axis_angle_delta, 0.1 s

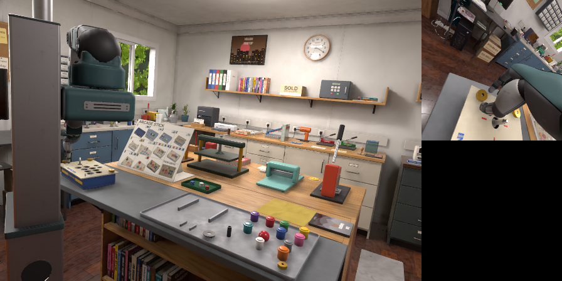R 74 611 82, 0 0 -100, 4 100 0, 17, tips 15 25 124, 15 70 126, 7 44 74. Base. Camera -138 -836 452, 58 80 -16, 82 -57 9

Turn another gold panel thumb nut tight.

position: -0.9 1.0 -0.1; rotation: -0.13 0.03 0.99 0.8; gripper: 1.6; thumb: 0.0 0.0 0.0; index: 0.0 -0.2 -0.1; middle: 0.0 0.0 0.0
base: 0.0 0.0 0.0
